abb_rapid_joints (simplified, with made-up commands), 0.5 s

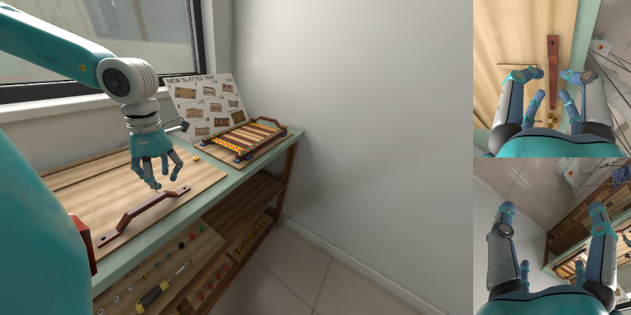R joints 93 30 -51 85 94 -113 -14, 441 -61 396, 0 0 -100, 0 100 0, 126, tips 0 -73 123, 72 0 123, 0 72 123, -72 0 123. L joints 10 90 -41 136 -114 69 10, 242 397 86, -1 0 -100, 73 -69 0, 38, tips 0 26 123, 26 0 124, 0 -26 123, -25 0 123. Torso joints 534. Base. Head 42 32. Camera 140 60 331, 63 57 -53, 67 -74 0
T_ROB_R: MoveAbsJ [92.6,29.7,-51.1,85.1,94.2,-112.8,-14.2], v10, fine, tool0;
T_ROB_R: g_MoveTo 126.1;
T_ROB_R: Set_thumb [0.0,-72.6,123.2];
T_ROB_R: Set_index [72.4,0.0,123.3];
T_ROB_R: Set_middle [0.0,72.4,123.3];
T_ROB_R: Set_ring [-72.4,0.0,123.3];
T_ROB_L: MoveAbsJ [10.4,89.7,-41.5,135.6,-113.5,68.5,9.8], v10, fine, tool0;
T_ROB_L: g_MoveTo 38.2;
T_ROB_L: Set_thumb [0.0,25.7,123.1];
T_ROB_L: Set_index [26.0,0.0,123.6];
T_ROB_L: Set_middle [0.0,-26.0,122.9];
T_ROB_L: Set_ring [-25.3,0.0,122.7];
Set_torso [534.5];
Set_base [0.0,0.0,0.0];
Set_head [41.9,31.9];

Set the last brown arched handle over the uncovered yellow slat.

T_ROB_R: MoveAbsJ [92.6,29.8,-51.0,85.4,94.3,-112.9,-13.9], v30, fine, tool0;
T_ROB_L: MoveAbsJ [10.3,89.9,-41.4,135.7,-113.5,68.5,9.9], v30, fine, tool0;
T_ROB_L: Set_thumb [0.0,25.8,123.1];
T_ROB_L: Set_index [26.1,0.0,123.5];
T_ROB_L: Set_middle [0.0,-26.4,122.9];
T_ROB_L: Set_ring [-25.4,0.0,122.6];
Set_base [-16.2,0.0,0.0];
Set_head [41.8,31.9];
